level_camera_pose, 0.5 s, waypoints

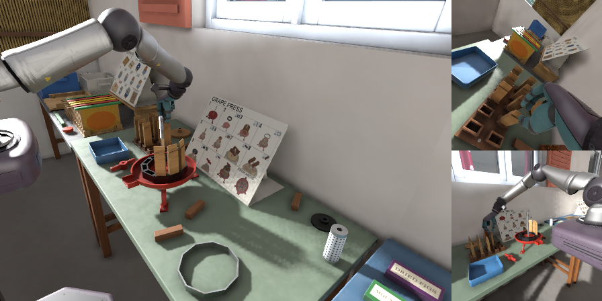R -244 413 1080, -3 100 3, -65 -5 76, 17, tips 15 31 124, 24 62 125, 6 62 125, -10 40 66, -21 39 59. Base. Camera 569, 2 46 89, 100 -5 0
R439603520497600503435495576017t500500500i500500500m500500500r500500500l500500500 B500500500

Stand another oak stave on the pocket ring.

R440608520497600503436495576011t500505500i500495500m500495500
